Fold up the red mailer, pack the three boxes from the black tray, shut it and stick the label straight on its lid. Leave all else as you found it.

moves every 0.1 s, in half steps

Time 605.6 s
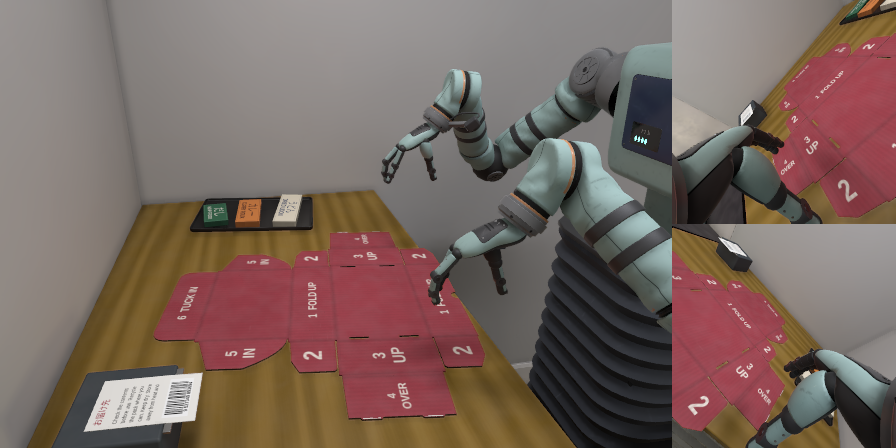C524 R539579493500600500401500485081t513490603i518589604m503590605e596585540 L547589396500600500599500515080t513510603i518411604m503410605e613578348

R502496500 L502496500
B505499501
L502498500 B516495503
B530491506
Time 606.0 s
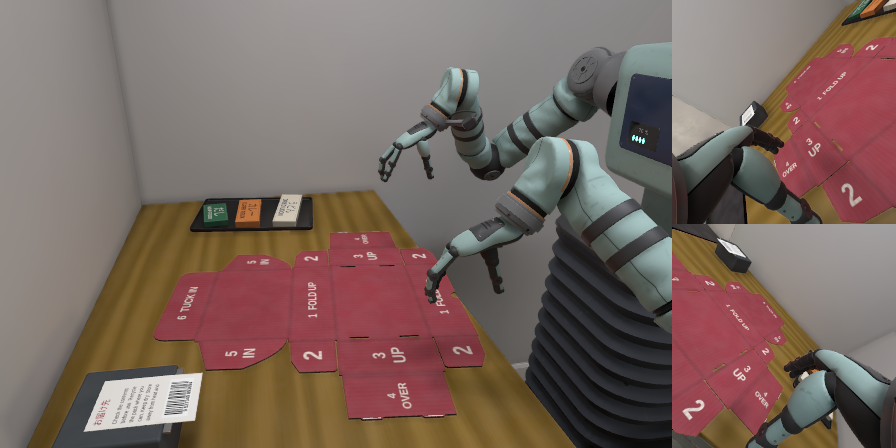C524 R536578493499600500401499485081t513490603i518589604m503590605e593585540 L545588396499600500599501515080t513510603i518411604m503410605e610578348

B543488509
B551485511
B553484511
B549486510
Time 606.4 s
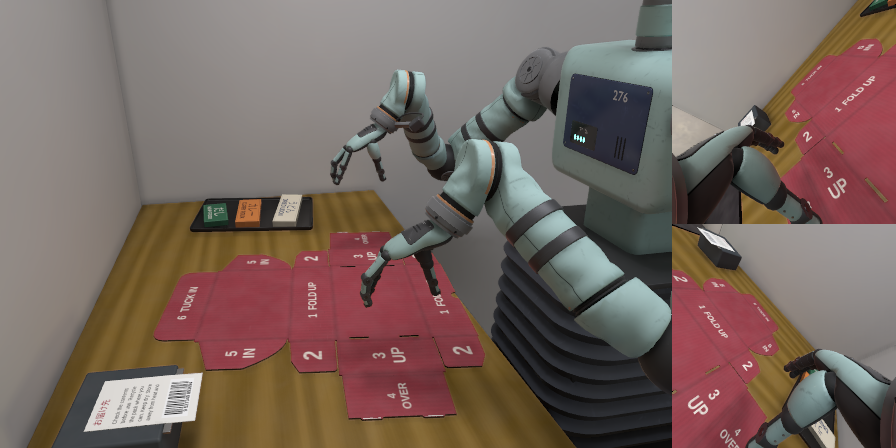C524 R509580493501600500402501481081t513490603i518589604m503590605e568585541 L521590396501600500598499519080t513510603i518411604m503410605e592578350

B541489508
B529492506
B514496503
hold
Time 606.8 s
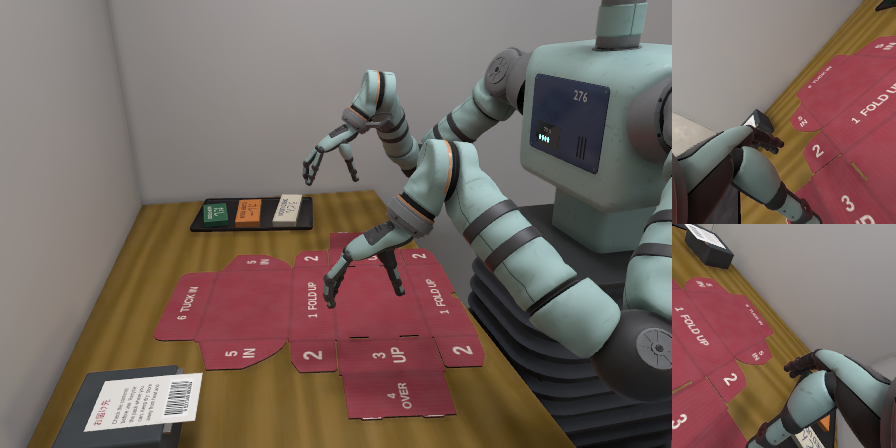C524 R498580492501600500402500480081t513490603i518589604m503590605e553584542 L511589395500600500598500520080t513510603i518411604m503410605e581579350

hold
hold
hold
hold
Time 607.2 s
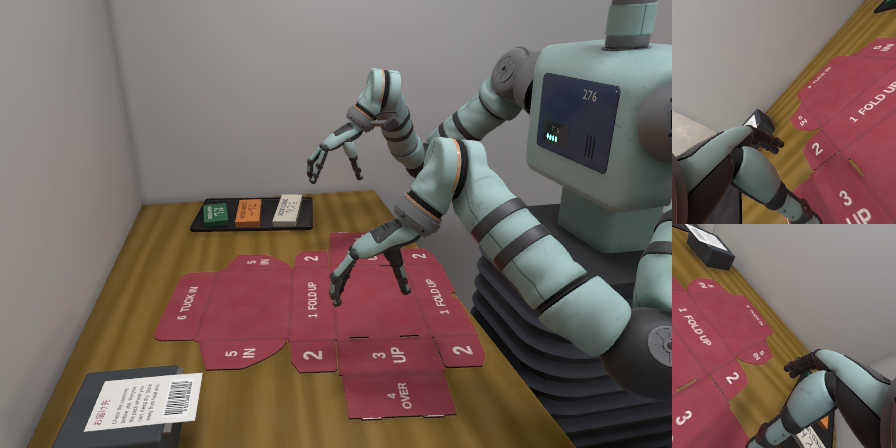C524 R500579492500600500402500480081t513490603i518589604m503590605e554585541 L513589395500600500598500520080t513510603i518411604m503410605e581578350

hold
hold
hold
R506496500
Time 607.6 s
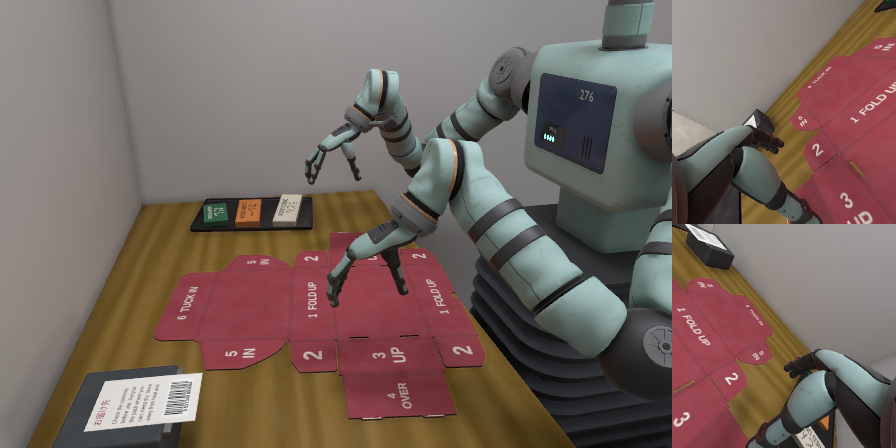C524 R499579492500600500402500480081t513490603i518589604m503590605e553585541 L512589395500600500598500520080t513510603i518411604m503410605e581578350

hold
Lm500503500
Li498500500m500520498
Li496500500m500543483
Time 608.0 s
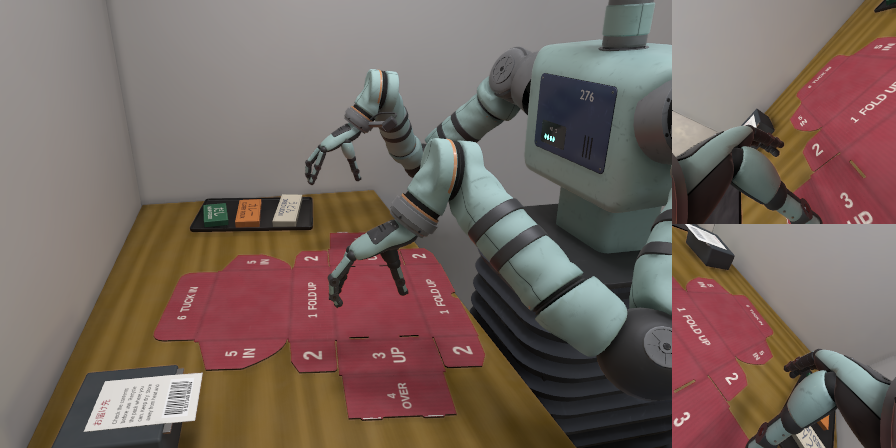C524 R499579492500600500402500480081t513490603i518589604m503590605e554585541 L512589395500600500598500520080t513510603i517411604m503422605e581578350

Li495500500m501548463
Lm502532462
R502496500 Lm502513475
hold
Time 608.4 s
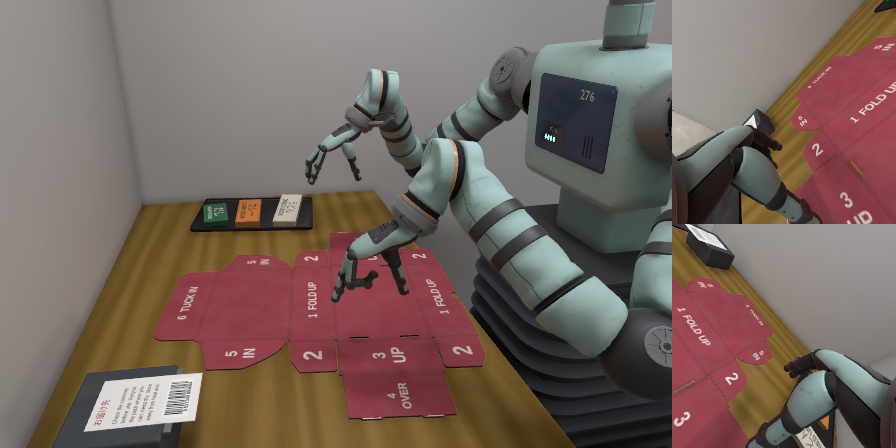C524 R499579492500600500402500480081t513490603i518589604m503590605e554585541 L512589395500600500598500520060t513510603i513413604m505463566e581578350

Lm500501495
R504498498t500501501i500499501m500498500 Lt500499501i500502501
R513510476500488500500t500503501i500498501m500499500 L496506504500512500500t500493501i500507500
R523526449500472500500t500511503i500493502m500496501 L488514510500528500500t500490499i500512493
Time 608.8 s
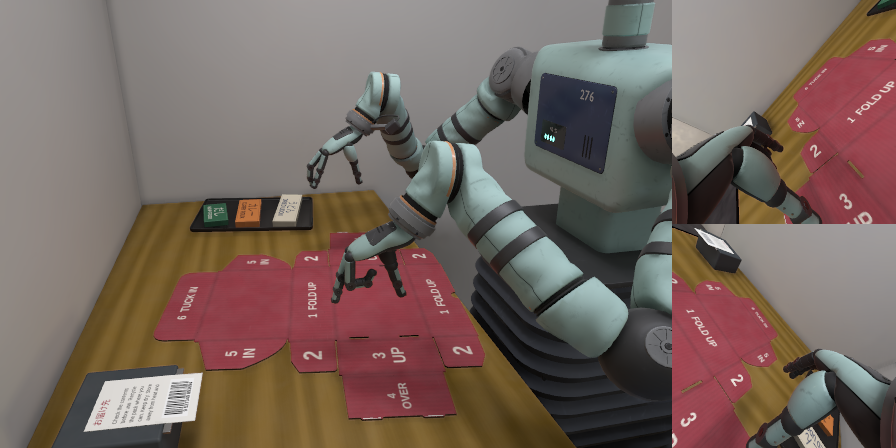C524 R501581488500600500404500474081t513491604i518587605m503588605e554585540 L511590395500600500599500513055t513508604i513418605m505464562e581578350

R528534435500464502500t500502500i500499500m500498500 L484520512500534502500t500488494i500512489
R528536433498462502500e523530467 L484522512500536502500i500511487
R530536433498462502500t500497499e521528467 L484520512500536500500i500509492
R530536433498464500500i500501500e517522472 L482520513502534500500t497500492i500504496
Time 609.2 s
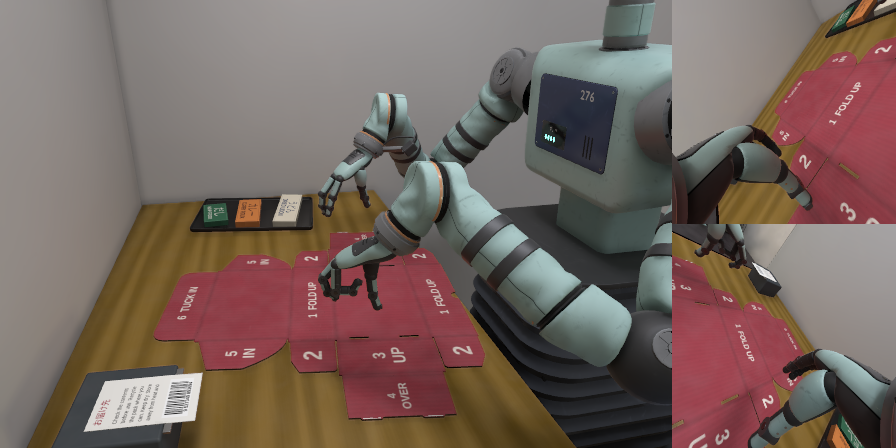C524 R507590473499600500415499447080t513493604i518586605m503586605e558592534 L507596398500600500599500486031t513492607i513433592m505464562e582578349

R530536433498464500500e515516474 L482520513502534500500i501503499
R530536435498462500500t500499500e513514476 L484520514500536500500t499500487
R530536435498462502500 L484520514500536502500t499496492i500501500
R528536435498464502500 L484522512500536502500t500497495
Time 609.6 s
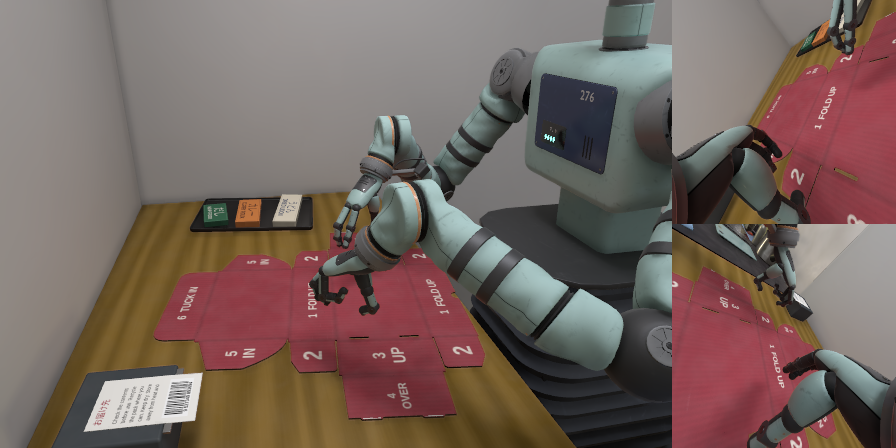C524 R513599458499600499433498426081t513492604i518586605m503586605e561595528 L503601401500600500592500460029t513491592i513434592m505464562e581578349

R528536433498464500500 L484522510500536500500t500496498
R528538435500464500500 L484520510500536500500
R523550449500470500500 L484520506500534502500t500499500
R517566464498480500500e526514487 L484522502500534502500t500498500
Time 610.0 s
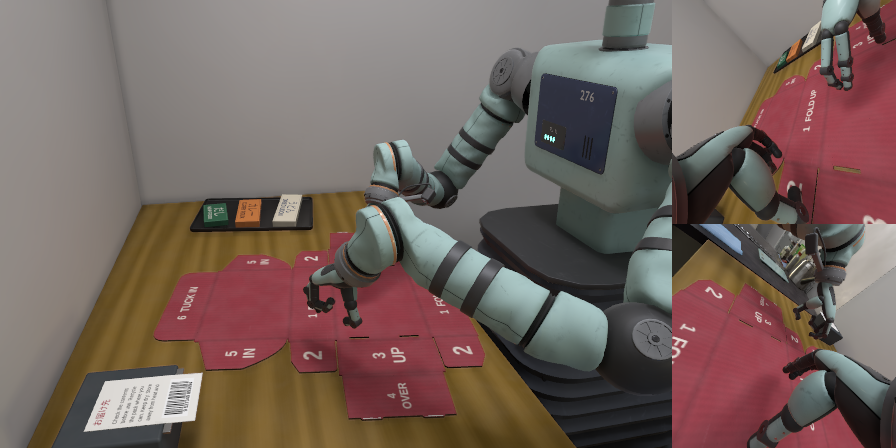C524 R518610445499600499453499412081t513492604i518586605m503587605e562597523 L499607402500600500578500437027t513488591i513434592m505464562e578577351

R510558482498488500500e528514493 L486524500500536500500
R504536496 L486524498500536500500
R502516502 L486524494500536500500
L486522492500536500500
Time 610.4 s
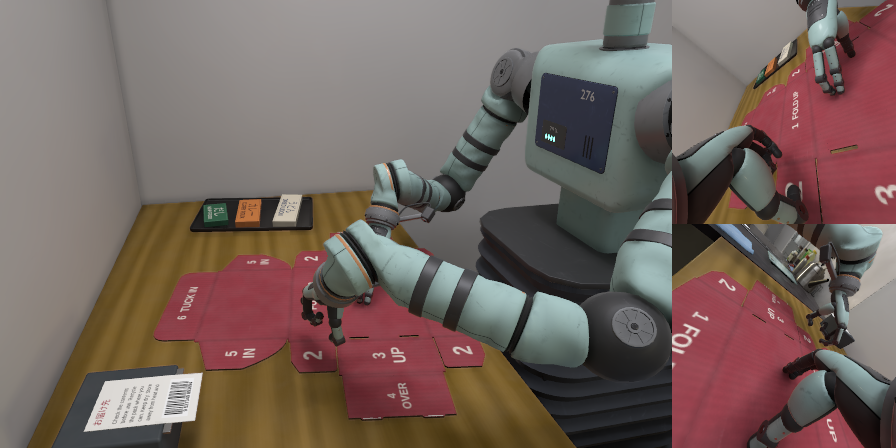C524 R518617444499600498456498410081t512492604i518586605m503587605e566599522 L495612401500600500558500418025t513487591i513434592m505464562e574575353

L486526490500536500500
L486524490500534502500
L492514494500522502500
Rm500499500
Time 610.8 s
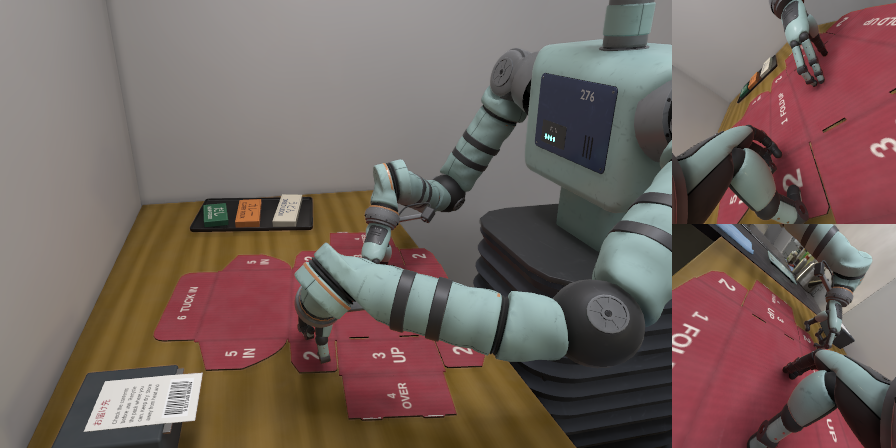C524 R518617444499600498456498410081t513492604i518586605m503587605e566599523 L493617400500600501540501408025t513487591i513434592m505464562e570574357

Rm500499501 L502498500498502500500
hold
hold
R500504502t501501500
R500510502
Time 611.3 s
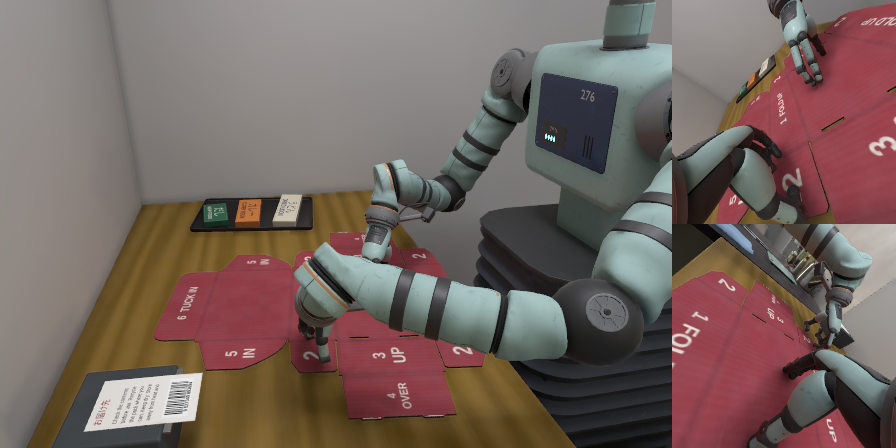C524 R518617444499600498456497410081t513492604i518586605m504586605e566599523 L493617399500600500540500408025t513487591i513434592m505464562e569574357

R502510502
hold
Rt501502501
hold
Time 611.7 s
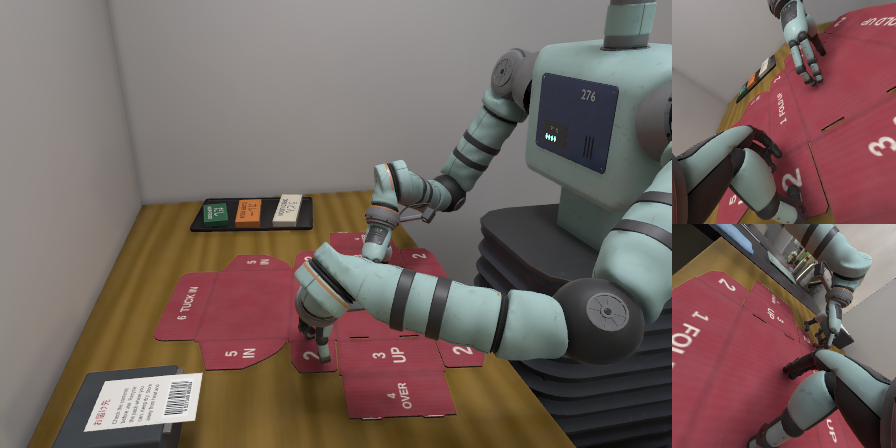C524 R518617444498600498456497410081t512492604i518586605m503586605e566599523 L493617399500600500540500408025t513487591i513434592m505464562e569574358

L500498500
R500508502 L498510500
R500506502 L496526500
R490504498502496498500t501503501 L494522492500494500500
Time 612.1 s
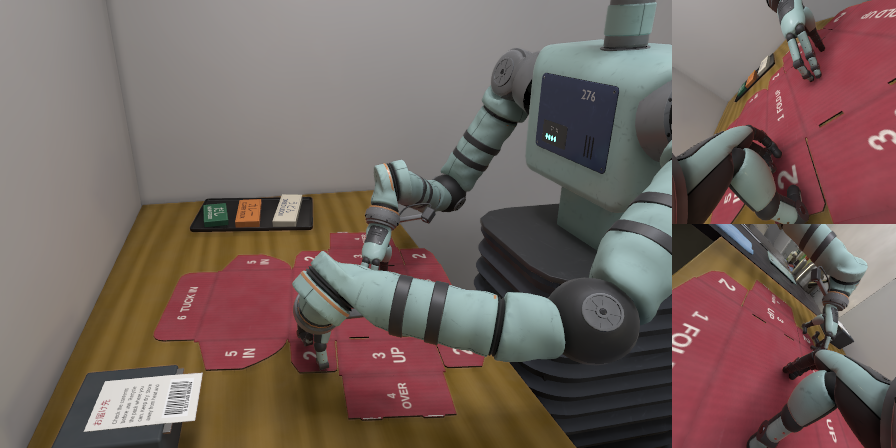C524 R518617444498600498456497410081t513492604i518586605m503586605e566599523 L492620399500600500540500409025t513487590i513435591m505464562e569575359

R476504491502490498500 L495510480500488500500
R466506487500486498500 L493510470500484500500
R462506487500484500500 L493510468500484500500
R462504487502484500500 L495510470500484500500t501502500
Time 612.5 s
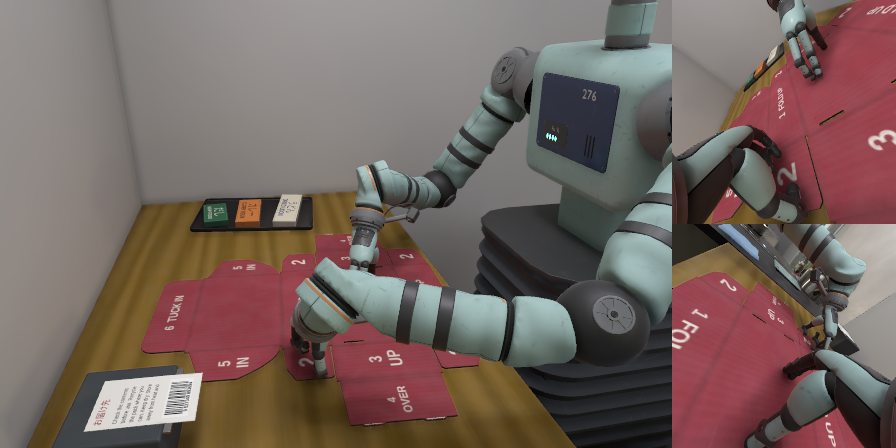C524 R512617441499600497467497406081t515491604i518586605m504585605e560596521 L491620394499600501551501414023t513485590i513434591m505464562e570575357

R464504487502484500500t497504501 L495508472500484498500
R476504491502490500500m499501500 L497498478498490498500t501504500
Rt496504501m499502500 L500484488500496500500i500500502
R496504500 L507478480510502508500t500502500
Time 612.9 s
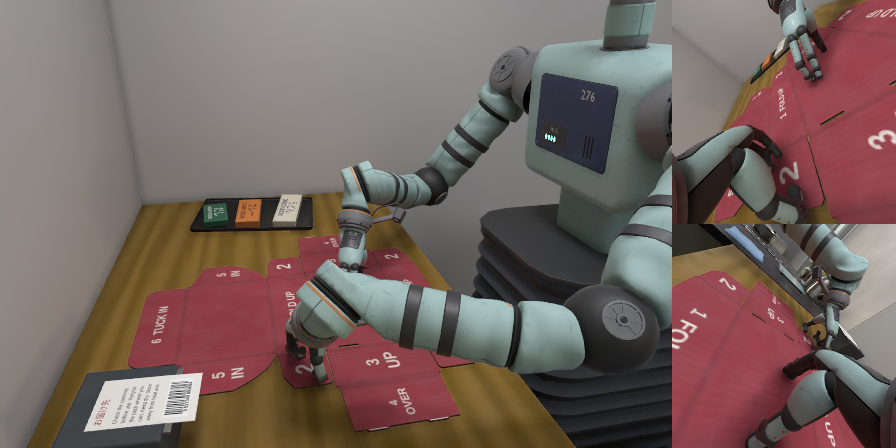C524 R508617439499600497473497404081t514492604i518586605m504586605e555593519 L490618390499600502555502417026t514488590i513434592m505464562e572574355

R500504502 L515480464522508515500i500501500
Rt497504501m499501501 L515488470520508513500t499499500i500500499
Rt497504501
Lt500499500
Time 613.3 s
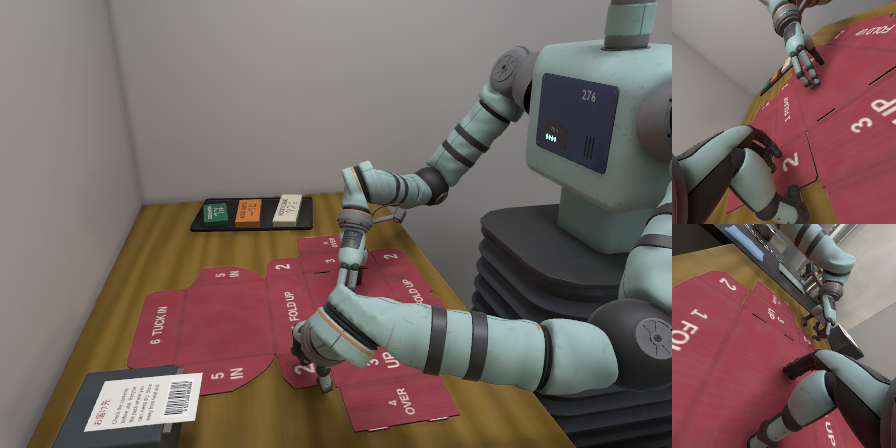C524 R508617439498600498472497404081t512493604i518586605m503586605e555593519 L492617386492599512552514416025t513487590i513435591m505464562e577576351

hold
hold
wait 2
Rt498503500 Lt499500500
L502496502
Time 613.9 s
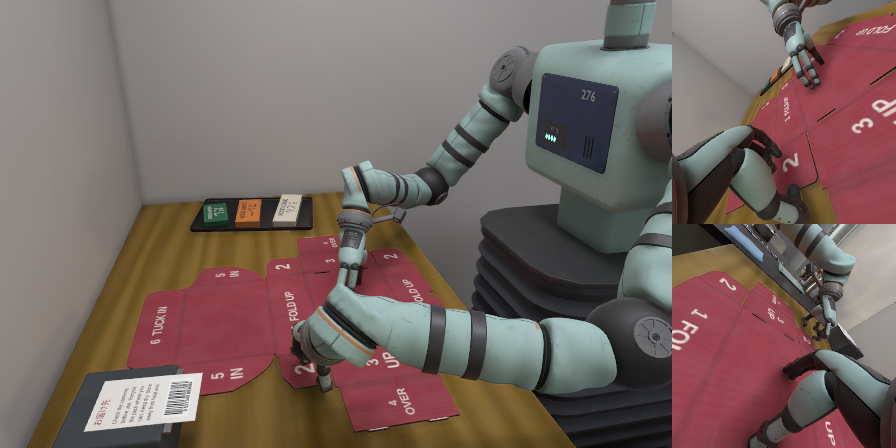C524 R508617439498600497472497404081t512493604i518586605m503587605e555593519 L492617386492599512552514416025t513487590i513434591m505464562e577576352

Rt498502500
Rm501500500
Rt498503501
R500508502 L498504500
R500514502 L494516500500498500500
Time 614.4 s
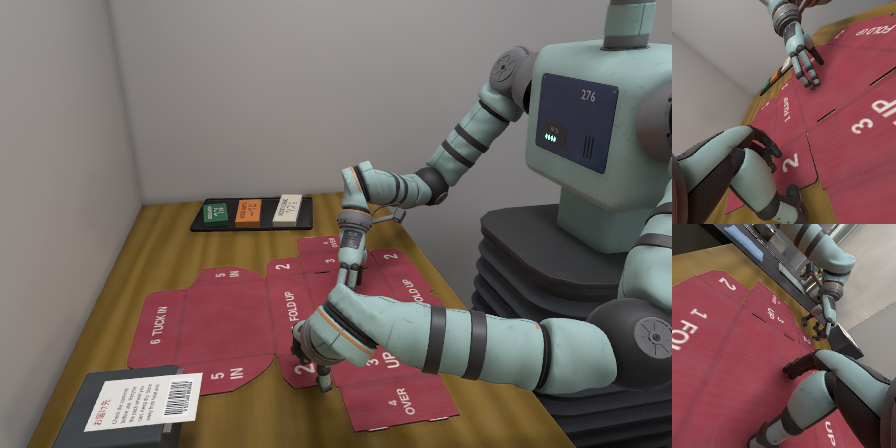C524 R508617439498600497472497404081t513492604i518586605m503586605e555593519 L492617386492599512552514416025t513487590i513434591m505464562e577576352

R502518504 L494522502
R502518504 L496514510
R500518504t499504501 L496500514
L496494510t501500500
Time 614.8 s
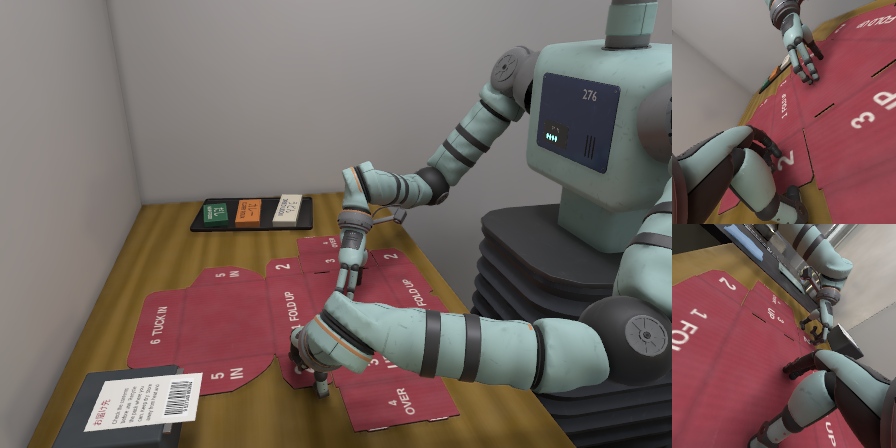C524 R508617439498600498472497404081t512492604i518586605m503586605e555593519 L491620387492599512552514416026t512488590i513434591m505464562e576577354

L496484508
L498468510
Rt500505501 L496456516
Rm501502502 L493448528t501498499
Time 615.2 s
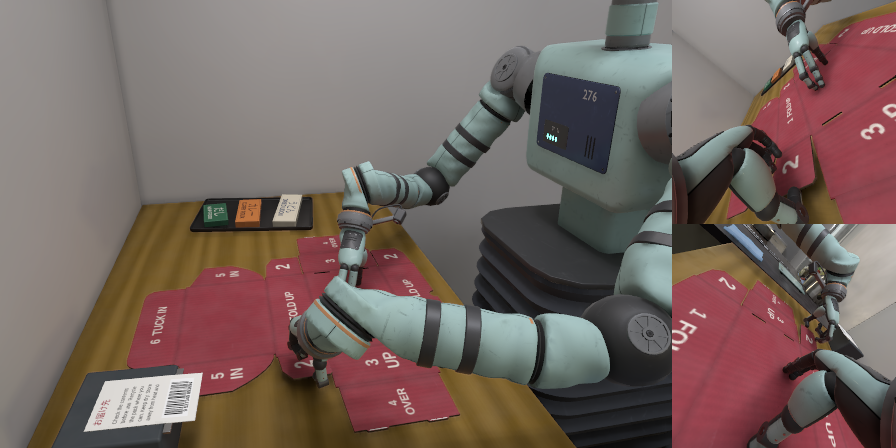C524 R508617439498600497472497404081t512491604i518586605m503585604e555593519 L490614388492599512552514416027t512489591i513434591m505464562e575575352

L491446540t502497499
Rt500507502m502502502 L488454556
L486466570t503496499
L484488582
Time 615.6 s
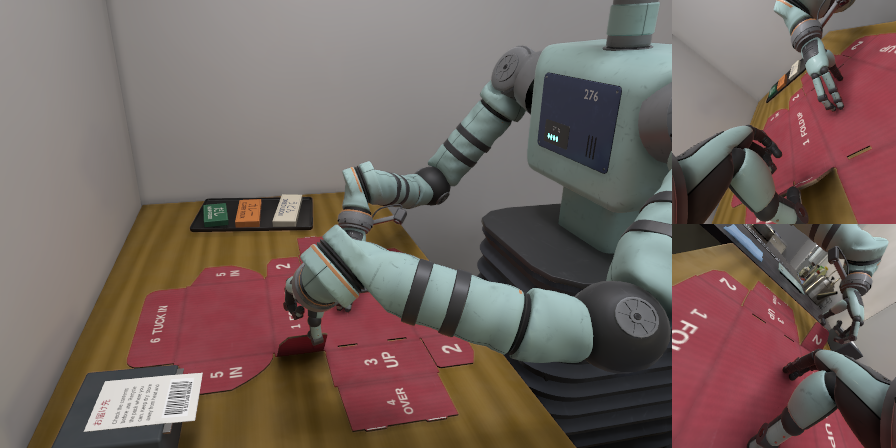C524 R508617439498600497472497404081t512491604i518586605m503586605e555593519 L488603397492599511552514416026t512487590i513434591m505464562e570572353

Rt501507502m503502501 L482514588t504497499
Rm503502501 L482540580
Rt501506501 L484554564t502503501
L489550548t501502501
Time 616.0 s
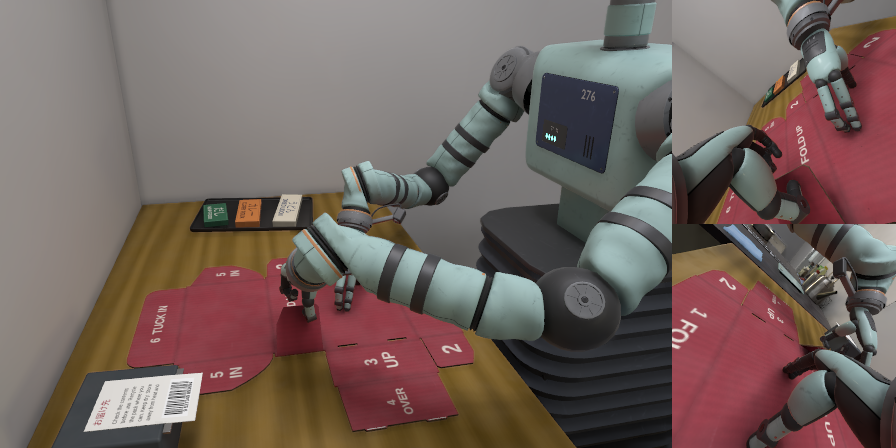C524 R507617439498600497472497404081t513492604i518586605m504586605e555593519 L485610414493599511552513416023t516484589i513434591m505464562e565574364

L495546532t500502501
L498538518t498502501
L498528508
Rm501501501 Lt498501501
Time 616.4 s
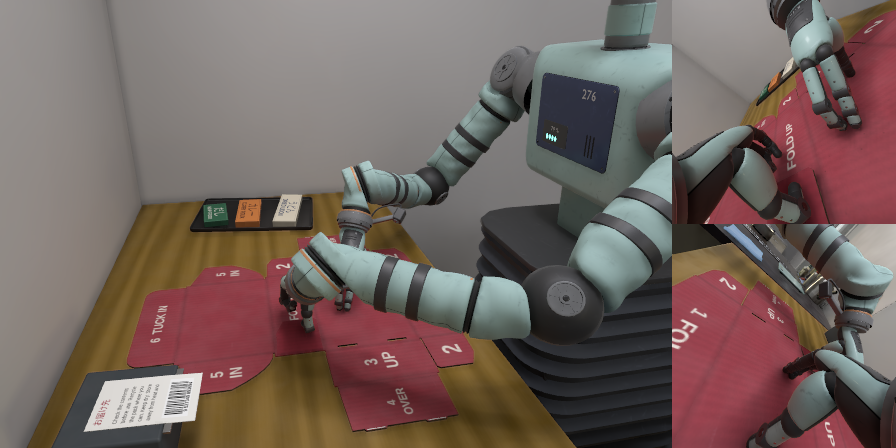C524 R508617439498600497472497404081t513492604i518586605m504587605e555593519 L484617419492599512552514416024t515486590i513434591m505464562e565576369

Rt500507502 L500500496t498501501
L500472486t498502501
Rt500507501 L503444472t498502501
Rt500508501 L509438454
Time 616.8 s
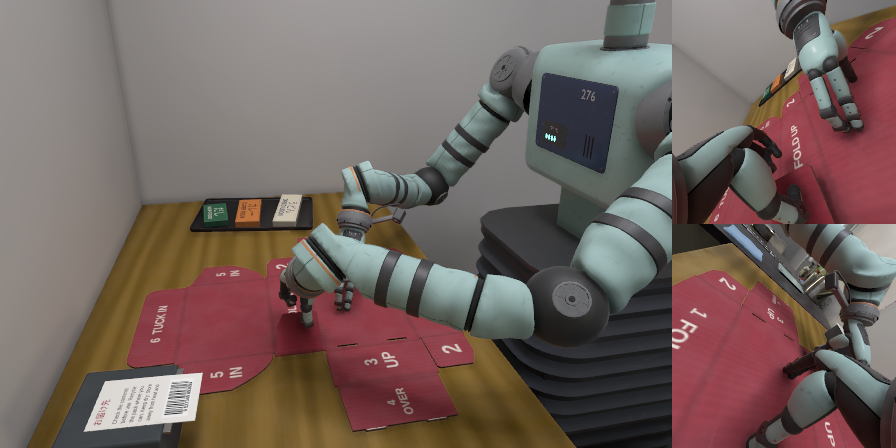C524 R507617439498600497472497404081t513492604i518586605m504586605e555593519 L484612416492599511553514416026t513487591i513434591m505464562e565575365

Rt499508501 L518442436
Rt499507501 L524448421t501500500e528488445
Rt499506501 L542460421t501499499
L573482448
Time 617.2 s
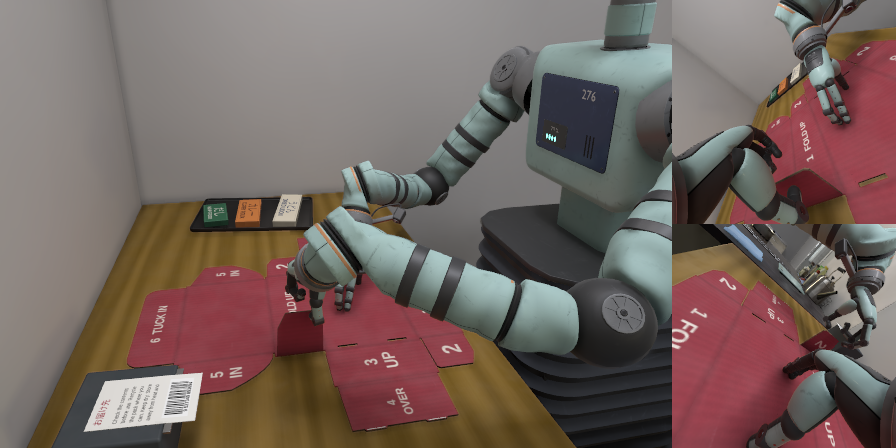C524 R507617439498600497472497404081t513492603i518586605m504586605e555593519 L490601401492599512553514416026t513487591i513434591m505464562e572572353

L597502477500500498500
L606512493
Rt499506500m500501500 L610518501
L610520503e593522469
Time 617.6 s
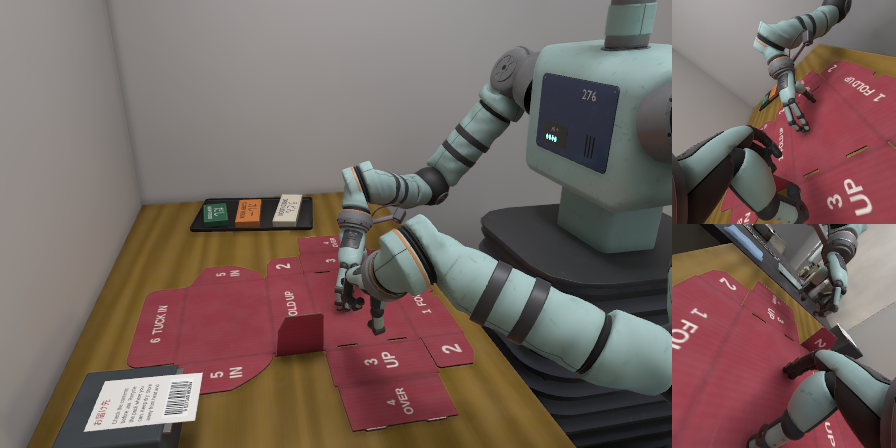C524 R508617439498600497472497404081t513492603i518586605m504586605e555593519 L513603398491599511553514416025t513487590i513434591m505464562e590577342

L612520503e597520475
Rt499506501 L610520503e599512479
Rm501500501 L602530501e598510485
L584554492e596514499
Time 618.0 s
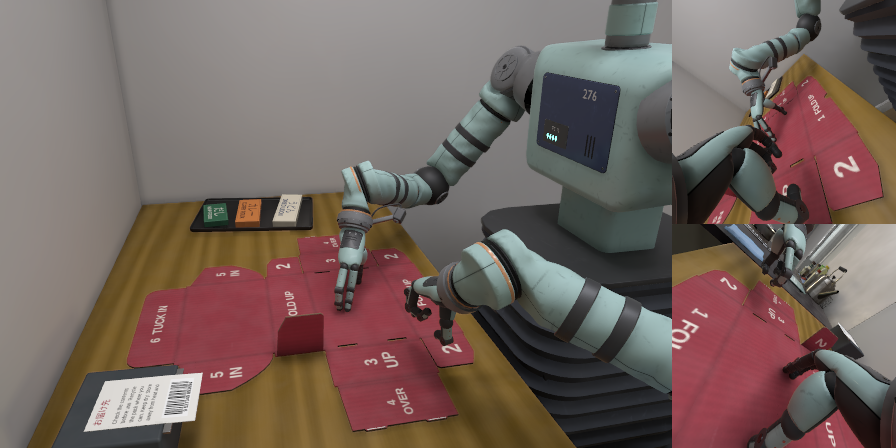C524 R508617439498600498472497404081t512491603i518586605m503587605e555593519 L536608398492599511553514416025t513487590i513434591m505464562e612580337

L560562486e578516506
L530536491
Rm501500502 L506510498
Rm502500502
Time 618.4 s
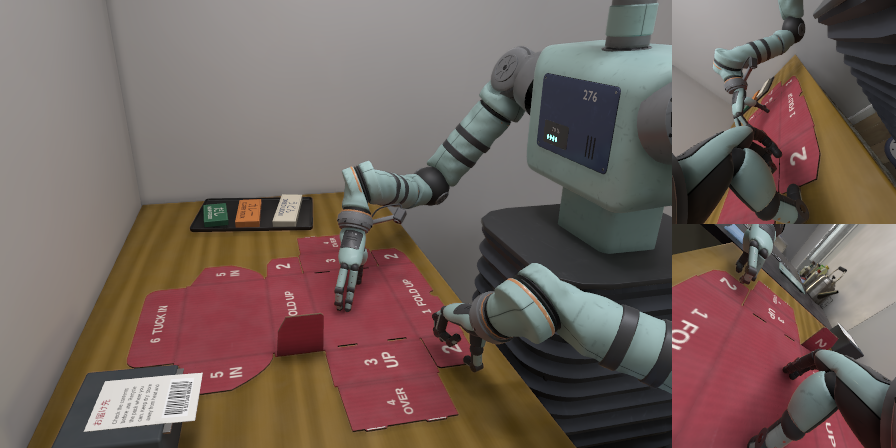C524 R508617439498600498472497404081t512491603i518586605m503586605e554593519 L545616396492599512553514416025t513487590i513434591m505464562e622582338

hold
Rt500506501
hold
L496500498
hold
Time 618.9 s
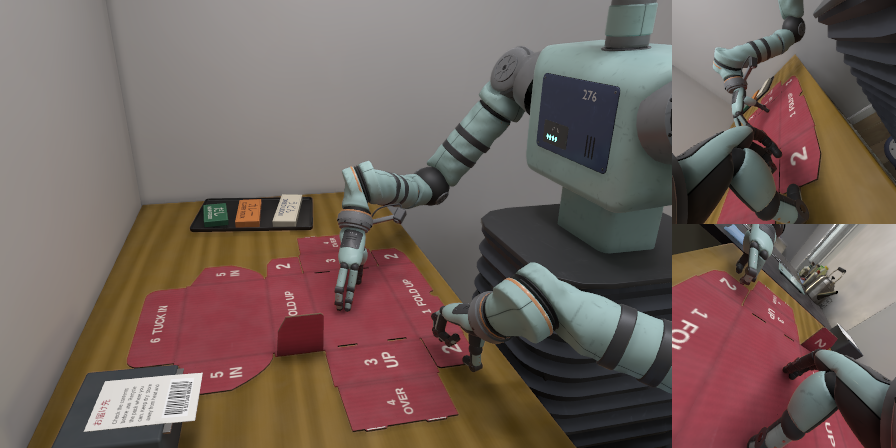C524 R508617439498600497472497404081t512491603i518586605m503587605e555593519 L544617396492599512553514416025t513487590i513434591m505464562e622582338

hold
hold
L496512504
L496524508
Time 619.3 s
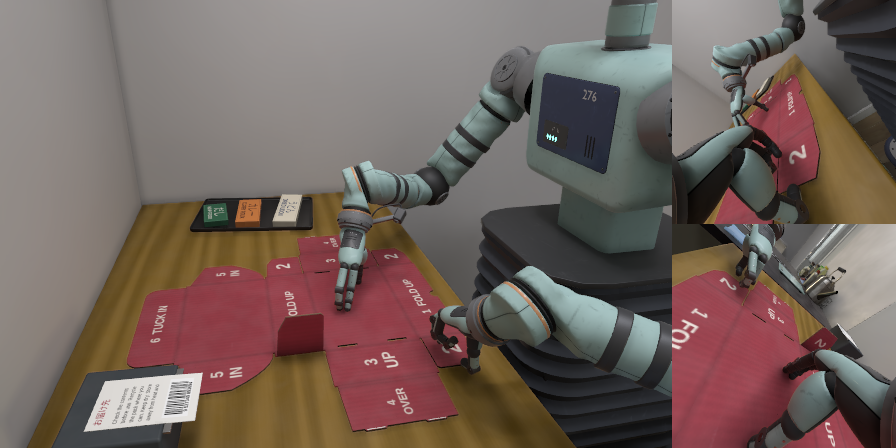C524 R508617439498600497472497404081t512491603i518586605m503587605e555593519 L544619397492599512553514416025t513487590i513434591m505464562e622583339

L496518510500502500500
L496506512
L496496510
L496488508t501500500
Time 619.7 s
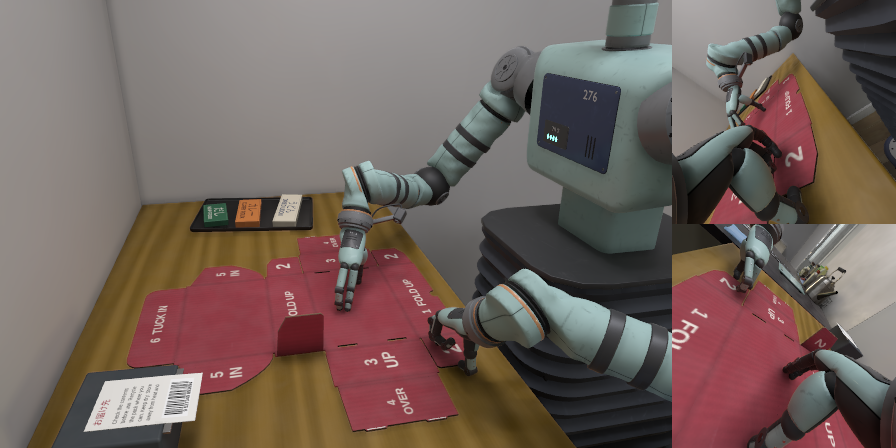C524 R508617439498600497472497404081t512491603i518586605m503586605e555593519 L544619399493599511552514416027t513488591i513434591m505464562e621584340

L496474510t501499500
Rm502500501 L496460512t502498499
L493452522t502497499
L491450532t502496498
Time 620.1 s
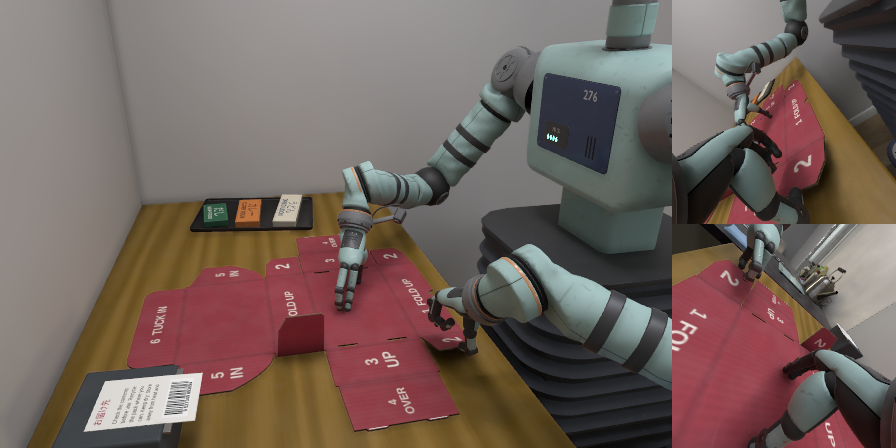C524 R508617439498600497472497404081t511491603i518586605m503586605e555593519 L543611401492599511552514416028t514490591i513434591m505464562e618582338

Rt501506501 L489452548e458504509
L486462564t501495498e449516523
Rt503506501 L482480576e445524536
Rt505506502 L480502583e449534551
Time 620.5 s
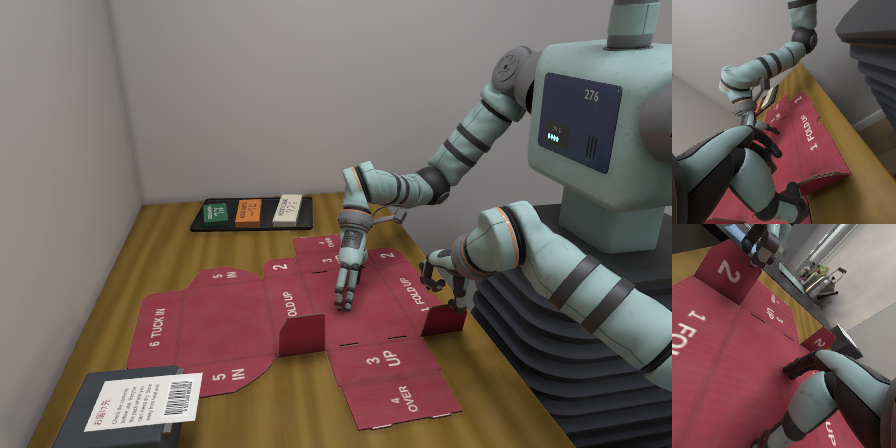C524 R508617439497600498472497404081t509492603i518586605m503587605e555593519 L541602414492599511552513416022t514484589i513434591m505464562e606583341

L478532583
Rt507505502 L480554571t501503502
Rt507505501m502499500 L487556554t500505502
Rt507505501 L493550536t500503502
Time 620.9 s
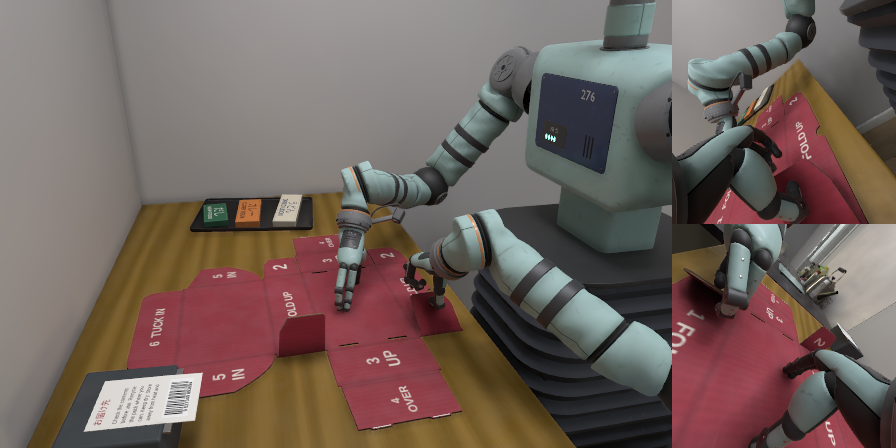C524 R507617439498600498473497404081t511491603i518586605m505586605e554593519 L537613428493599511552513416023t515485590i513434591m505464562e601591353

L497542522t500503501
Rt507505501m500499501 L498530512t499502501
L500516504t499502501
L500506500
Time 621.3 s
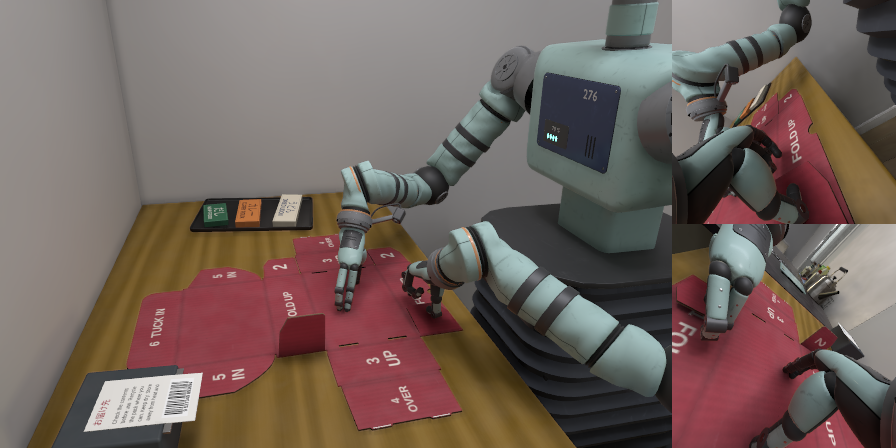C524 R507617439498600498473498404081t510492603i518586605m504587605e554593519 L537618430493599511552514416024t513486590i513434591m505464562e602594356

Rt508504501m500498502 L500480490e500498494
Rt509504501 L503450478
L507438462
Rt509505501 L510442444
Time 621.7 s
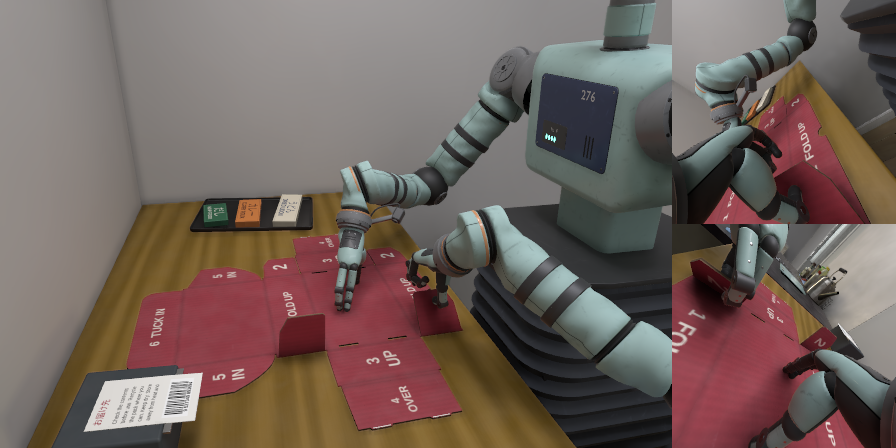C524 R507617439498600498473497404081t511492603i518586605m505587605e554593519 L538608424492599512552514416026t513488591i513434591m505464562e601590351

L510450428
Rt510505501m499498501 L508460418t500499499e530456441
L498474414e533460451
L486490414e531464459
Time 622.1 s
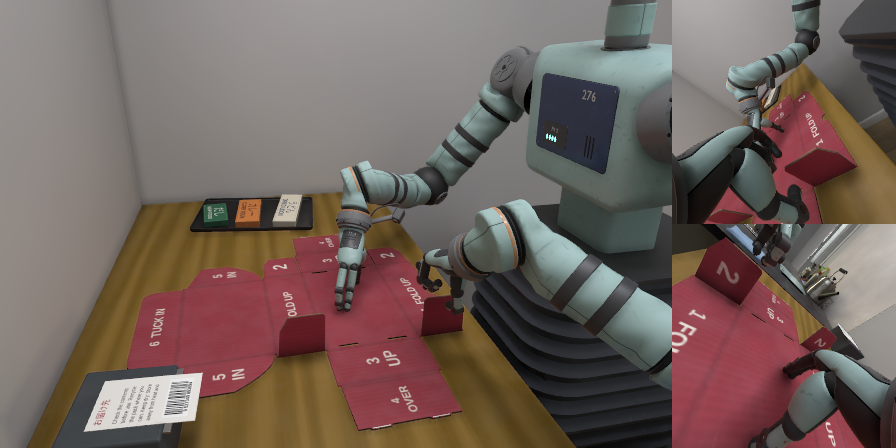C524 R507617439498600498473497404081t511492603i518586605m504587605e554593519 L539601406492599512552514416025t513487590i513434591m505464562e607581339

Rt511505501 L474506413e525472471
Rm499498502 L468516415e519480481
L466520415e512484486
L466520415e506488490
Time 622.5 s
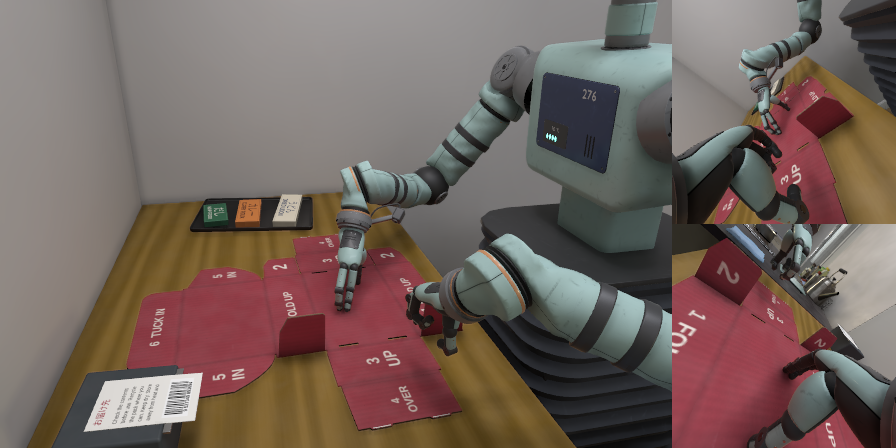C524 R507617439498600497473497404081t513492603i518586605m504586605e554593519 L532604387493599512552514416025t513487590i513434591m505464562e611576334

L466522417e500492494
Rm499498501 L466528421e494498498
L468546433e490510508
L473560451
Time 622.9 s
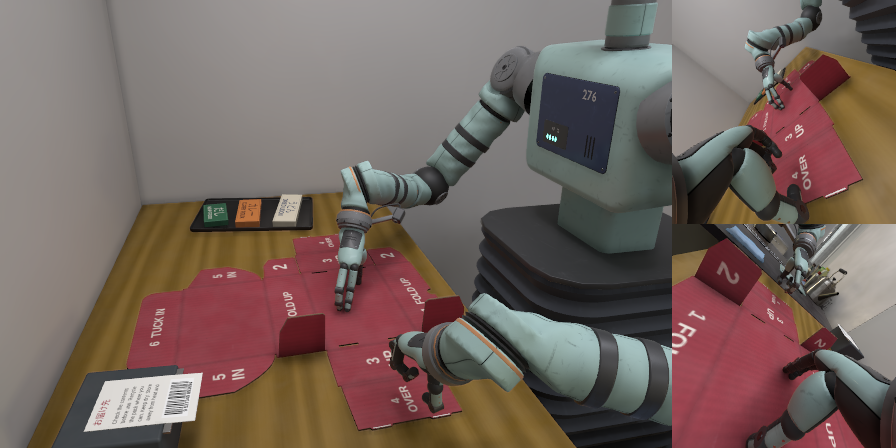C524 R507617439498600497473497404081t514492603i518586605m504586605e554593519 L525613371493599513552515416025t513487590i513434591m505464562e610576334

L485540476
Rt507505501m499499501
Rt506505501 L500500502
hold
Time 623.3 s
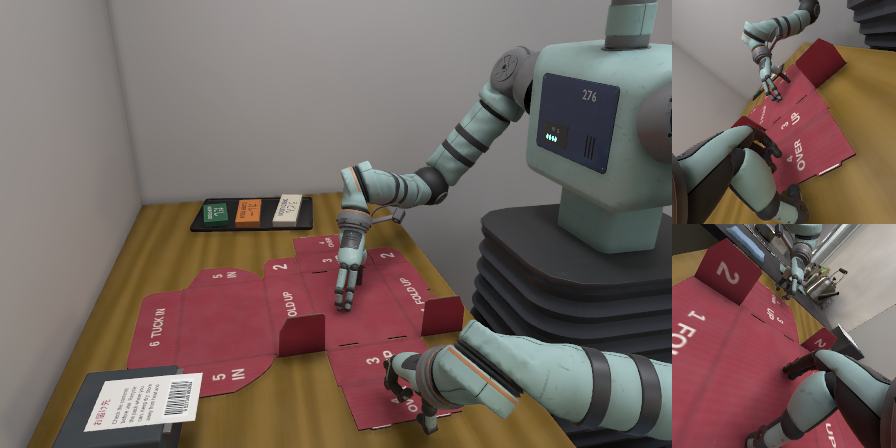C524 R507617439498600498473497404081t515492603i518586605m503586605e554593519 L524617369492599512552514416025t513487590i513434591m505464562e608578335

Rt505504501
Rt504504501
Rm499500501
Rt503504500 L500496502
hold
Rt503504500
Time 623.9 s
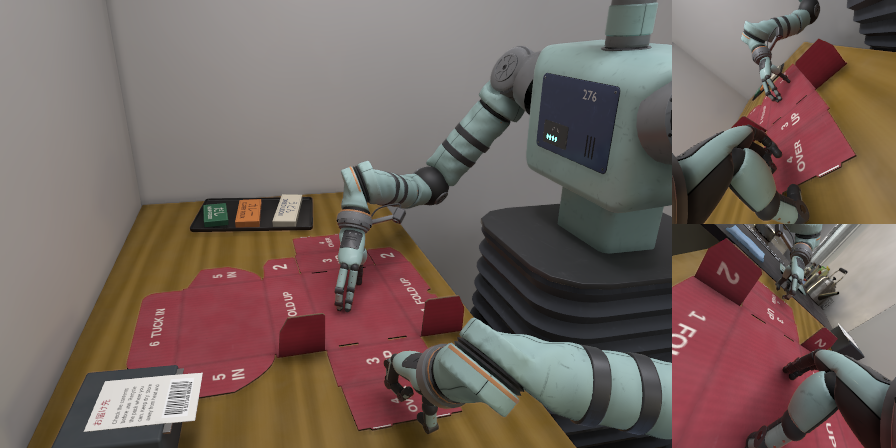C524 R508617439498600498473497404081t515493603i518586605m503586605e554593519 L524616369492599512552514416025t513487590i513434591m505464562e609577335

hold
Rt502504501
L502506504500498500500
Rm500500501 L506520510500494500500
Rt501504501 L506522514500494500500
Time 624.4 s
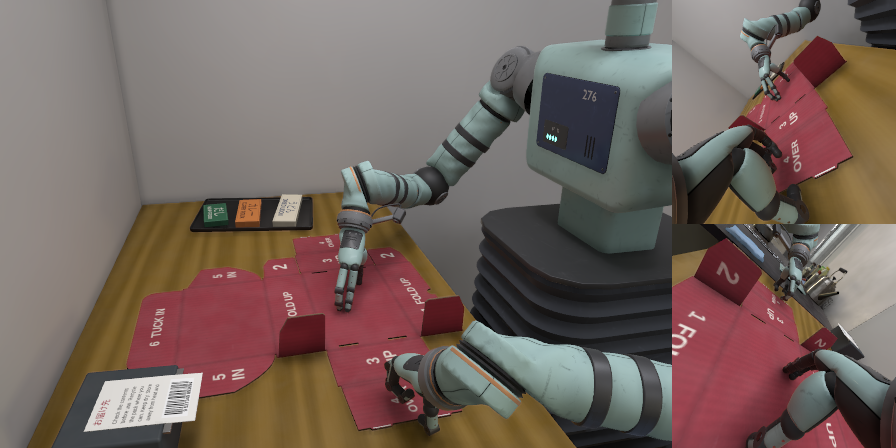C524 R508617439498600498473497404081t514492603i518586605m503586605e554593519 L525619370492599512554514417025t513487590i513434591m505464562e610579336

L502510518
L498498516
Rt501504500 L498492508
Rt500504500 L496480508
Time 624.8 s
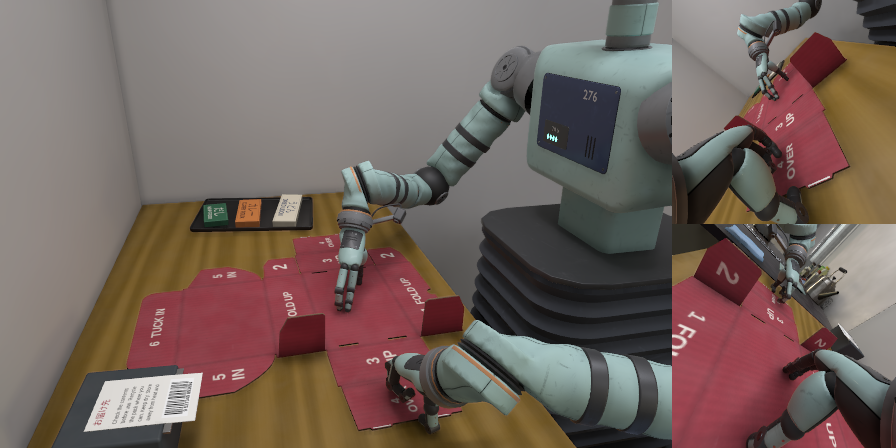C524 R508617439498600498473497404081t514492603i518586605m503586605e554593519 L525619372492599511555514417026t512488591i513434591m505464562e610580337

Rm501501501 L496464512
L493450520t502498499
Rt500505501 L491444530t502497499
L489446546t503496498
